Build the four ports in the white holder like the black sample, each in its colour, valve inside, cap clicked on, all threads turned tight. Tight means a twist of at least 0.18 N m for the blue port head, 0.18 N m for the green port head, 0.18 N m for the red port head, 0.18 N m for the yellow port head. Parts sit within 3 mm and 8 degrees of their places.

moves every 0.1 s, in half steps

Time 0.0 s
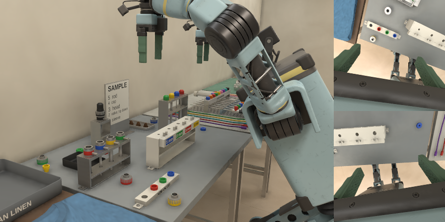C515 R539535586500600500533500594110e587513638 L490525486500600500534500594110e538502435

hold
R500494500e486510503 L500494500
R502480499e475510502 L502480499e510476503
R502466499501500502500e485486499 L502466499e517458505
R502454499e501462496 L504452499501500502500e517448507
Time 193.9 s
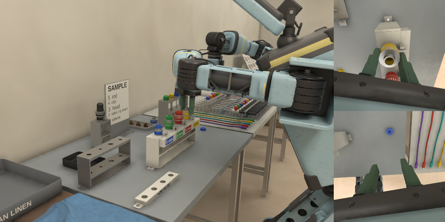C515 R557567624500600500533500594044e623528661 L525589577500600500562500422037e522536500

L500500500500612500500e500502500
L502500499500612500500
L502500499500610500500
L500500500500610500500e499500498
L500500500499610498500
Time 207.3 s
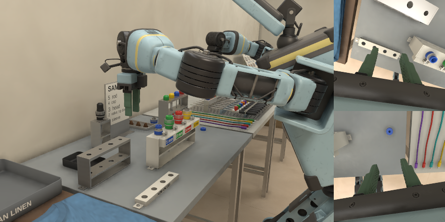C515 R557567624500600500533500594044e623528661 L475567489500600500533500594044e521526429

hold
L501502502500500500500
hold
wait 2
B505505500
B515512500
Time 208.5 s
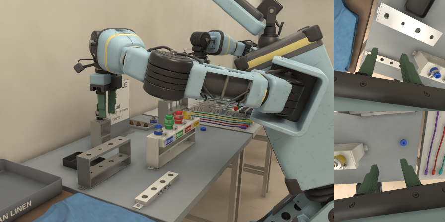C515 R536567616500600500533500594044e603528654 L455567481500600500533500595044e500526421

B523519500
B514511500
hold
hold
hold
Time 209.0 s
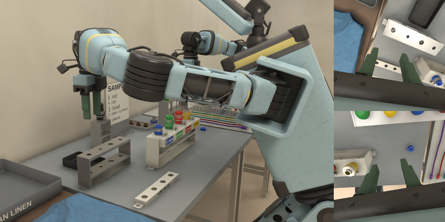C515 R528567613500600500533500594044e594528650 L447567478500600500533500595044e492526418

hold
hold
hold
hold
R494492506500504500500
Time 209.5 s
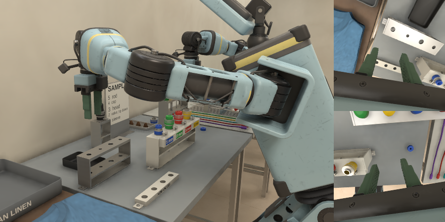C515 R528567613500600500533500594044e595528651 L447567478500600500533500595044e492526418

R483484517500510500506
R462490537500516500500
R446502557500524500500
R435516568500528500500
R429524574500530500500
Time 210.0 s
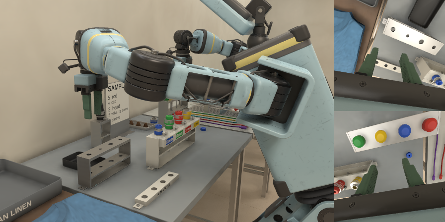C515 R517566624500600500549500587050e589528649 L447567478500600500533500595044e492526418

R429530574500530500500e457500487
R428534572503532501500
R430540571503532501500
R433550568501532502500
R438560564501530502500
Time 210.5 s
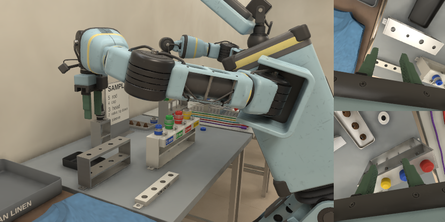C515 R498576643500600499572500569050e576530645 L447567478500600500533500595044e492525418

R444570558503530501500
R453582548503532501500
R462588537501530502500
R475592526500530500500
R484590516500528500500
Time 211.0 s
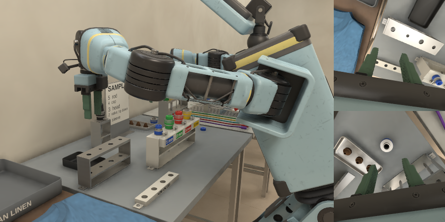C515 R487598654501600499589500546050e563540639 L447567478500600500533500595044e492525418

R492568507503520501500
R497544503503512501500
R498520501
hold
R500500500
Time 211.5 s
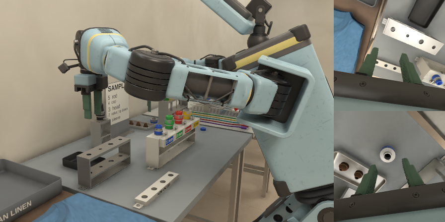C515 R486608655500600500593500537050e561545638 L447567478500600500533500595044e492525418

hold
hold
Re498484501
Re497474499
Re497472497
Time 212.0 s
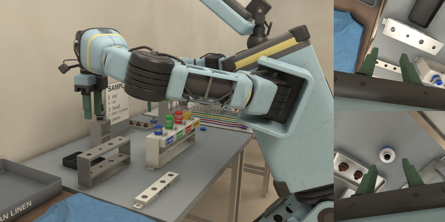C515 R486609656500600500593500537050e561542638 L447567478500600500533500595044e492526418

R499500498e496474495
Re494476494
R500500500498500501500e489474493
R502500499e492476494
Re492478494
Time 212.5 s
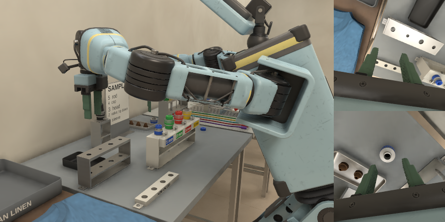C515 R486608655500600500593500537050e559535636 L447567478500600500533500595044e492525418

Re490476491
R500500500e485476488
R500500500500502500500e490482491
hold
hold
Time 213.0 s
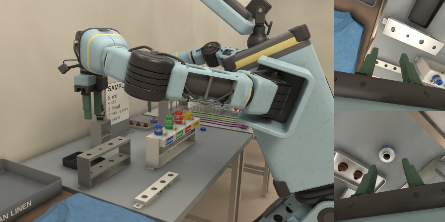C515 R486609655500600500593500536050e557531634 L447567478500600500533500595044e492526418

hold
hold
R498510501
R497522503
R495536504e491536499
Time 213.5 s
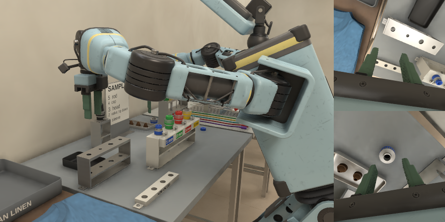C515 R486611656500600500593500536050e556532634 L447567478500600500533500595044e492525418

R493544505e491548499
R495546504e493548498
R498542501e495536498
R500532500e497528499
R500524500
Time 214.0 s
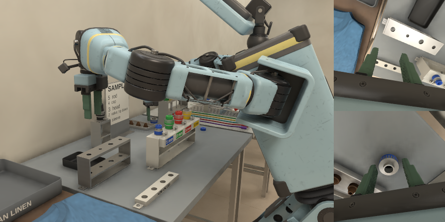C515 R485622656500600500593500536050e555543633 L447567478500600500533500595044e492525418

R501514502
hold
hold
R499500498500500500480
hold
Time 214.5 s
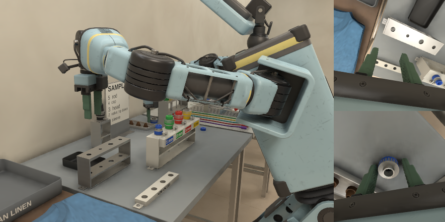C515 R485624656500600500593500536042e555544633 L447567478500600500533500595044e492525418

hold
hold
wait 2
R500484500500500500490
R500464500500498500500
R499436498500488500500
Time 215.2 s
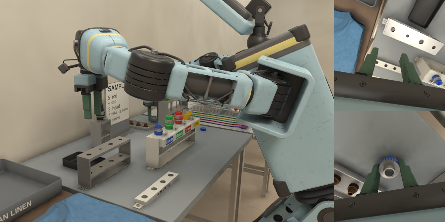C515 R485620656500600500593500537037e556542633 L447567478500600500533500595044e492525418

R501414491500476500500
R500402477500466500500
R503400461500462500500
R504408446500462500500
R505416435499462498500
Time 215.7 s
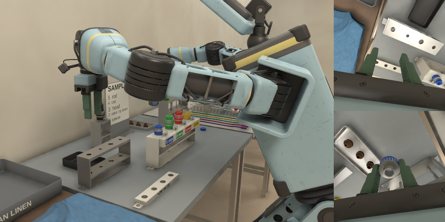C515 R485595648499600500578500562037e562528637 L447567478500600500533500595044e492525418

R506428421499462498500
R505438413498462501500e511456496
R508446408498462501500e508458493
R508452404499462498500
R507460400499462498500
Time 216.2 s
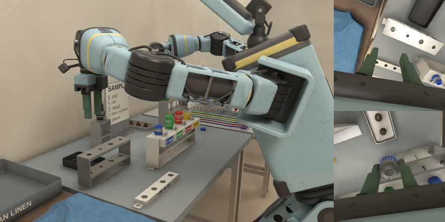C515 R487579625500600500551500586037e564517636 L447566478500600500533500595044e492525418

R506468398498462501500
R506472398498464501500
R508474395500464500500e481476475
R507478394500462500500e479472469
R507482394498462501500
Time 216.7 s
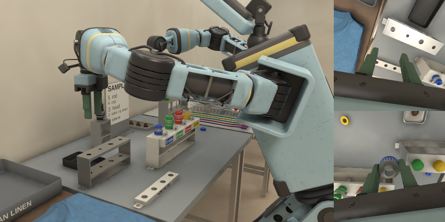C515 R490571597500600500518500598037e560511630 L447567478500600500533500595044e492525418

R508484395499462498500
R508486395499462498500
R507486394498462501500e468484458
R509488393498462501500
R508486395500462500500
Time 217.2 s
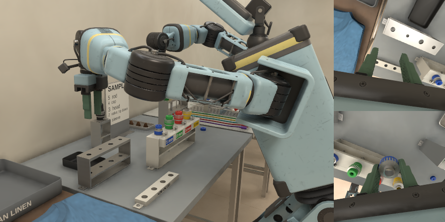C515 R492568568500600500482500598037e551507619 L447567478500600500533500595044e492525418

R508490395500462500500
R507490394500464500500e463490437
R507492394500462500500e465488432
R506492392498462501500
R508498395498464501500
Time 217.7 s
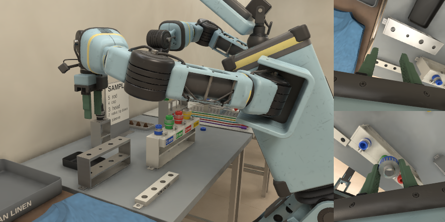C515 R494565539500600500449500586037e541505601 L447567478500600500533500595044e492525418

R507508411500468500500
R503516431500474500500
R501524461498484501500
R502526489e495506493
R500518500
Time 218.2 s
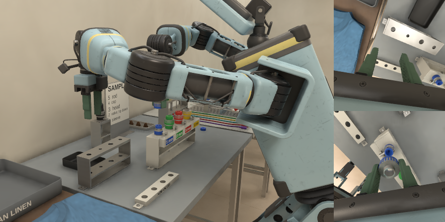C515 R495570524500600500433500574037e535508590 L447567478500600500533500595044e492526418

hold
R500500500
hold
R500502500
R497512499
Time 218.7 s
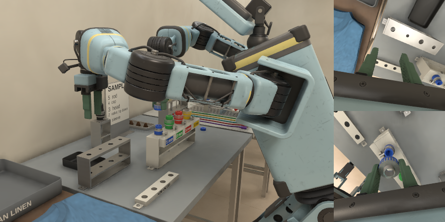C515 R495571524500600499433500574037e535508590 L447567478500600500533500595044e492526418

R497530497
R499554498
R500570500
R500562500
R500542500
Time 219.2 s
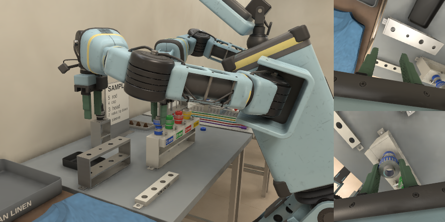C515 R495586523500600500433501574037e533515590 L447567478500600500533500595044e492526418

R500518500
R500504500
hold
hold
R500504500
R500508500
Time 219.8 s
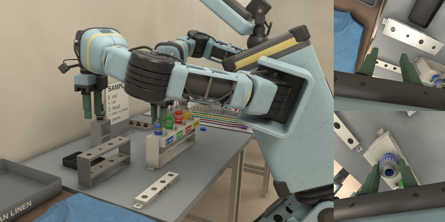C515 R495588523500600500433500574037e532516590 L447567478500600500533500595044e492526418

R500510500
R500508500
hold
R500504500
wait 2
R500504500500544500500e503488497
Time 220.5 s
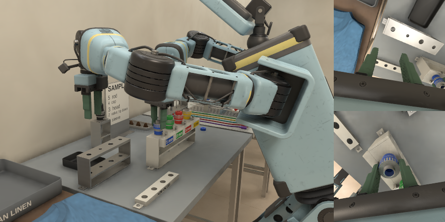C515 R495589523500600500436500577037e532517590 L447567478500600500533500595044e492526418

R500504500500590500500
R500504500502610499500e506474487
R500504500502612499500
R500504500500612500500
R500504500500612500500e508474487
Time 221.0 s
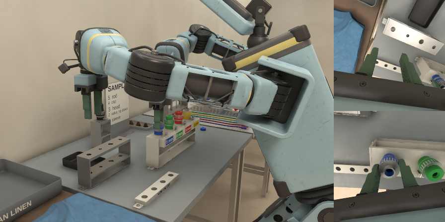C515 R495589523500600500530500595037e533511587 L447567478500600500533500595044e492526418

R501504502500612500500
R501504502500612500500e509472482
R500504500499612498500
R500504500501612497500e510470475
R500504500502612499500
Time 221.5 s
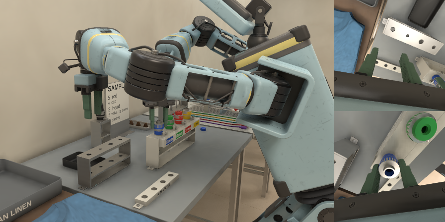C515 R495589523500600500597500524037e536503582 L447566478500600500533500595044e492526418

R500504500502612499500
R501504502501612497500
R501504502501612497500e513470466
R503504501502610499500
R502504499502610499500
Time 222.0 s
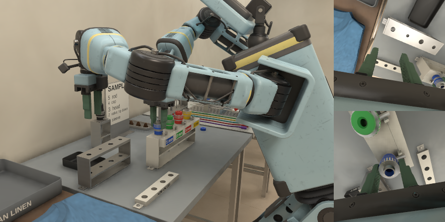C515 R495589523499600500570500429037e539495575 L447567478500600500533500595044e492525418

R502504499501608497500e510484475
R500504500501608497500e504494486
R502504499501606497500e499502498
R502504499499606498500e499502498
R502504499499606498500e500502500
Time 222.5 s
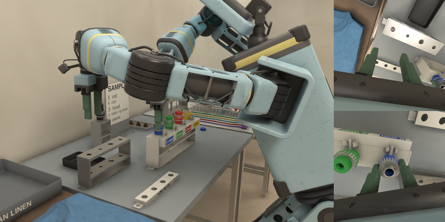C515 R495589523500600500479500402037e541493571 L447567478500600500533500595044e492526418

R502502499501606497500e498502501
R502504499501606497500e498502501
R500504500500604500500e497504503
R500504500500606500500e499502498
R499502498499606498500e499500496
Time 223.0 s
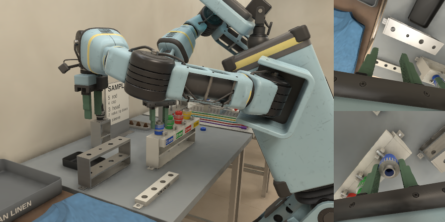C515 R495589523499600500407499463037e541493571 L447567478500600500533500595044e492526418

R499502498501606497500e499502496
R499502498501606497500e500500494
R499504498500586500510e501500502
R499504498500544500500
hold
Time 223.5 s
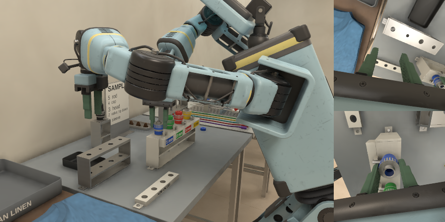C515 R495589523500600500405500531037e541493570 L447566478500600500533500595044e492525418

hold
hold
hold
hold
hold
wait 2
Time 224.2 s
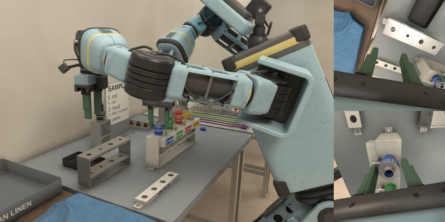C515 R495590523500600500405500531047e541493570 L447567478500600500533500595044e492526418

R500500500498454501500e487522534
R500500500498408501500e475546560
R499500503500392500500e476550557
R499500503501392502500
R500500500499390503500
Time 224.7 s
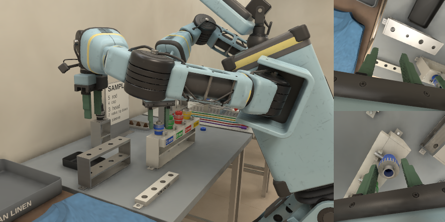C515 R495589523500600500409500459047e536502581 L447566479500600500533500595044e492525418

R501500497498390501500
R500500500500388500500
R500500500500390500500
R500500500500390500500
R500500500498390501500
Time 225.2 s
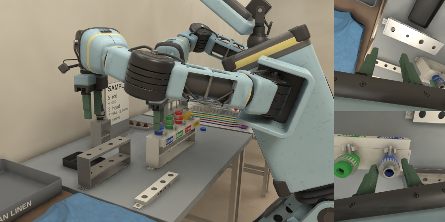C515 R495589523500600500489500401047e533511587 L447567478500600500533500595044e492525418

R500500500498390501500e496520514
R500500500498390501500
R500500500501388502500
R500500500501390502500
R500502500500390500500e496518506
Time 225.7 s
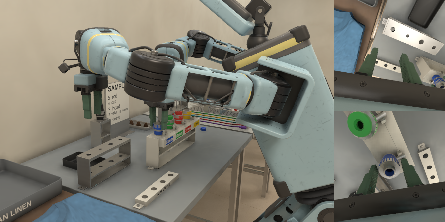C515 R495589523500600500579500439047e532517590 L447567478500600500533500595044e492526418

R500500500498390501500
R500500500498390501500
R500502500500390500500
R500500500500388500500
R500500500500390500500e497512503
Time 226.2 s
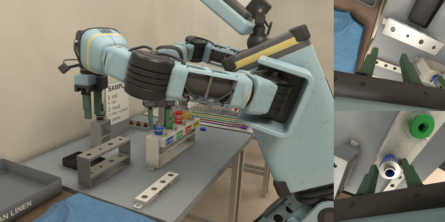C515 R495589523500600500593500536047e531523592 L447567478500600500533500595044e492526418

R500500500500390500500
R500500500498388501500
R500500500498388501500
R500500500500390500500e497510499
R500500500500390500500
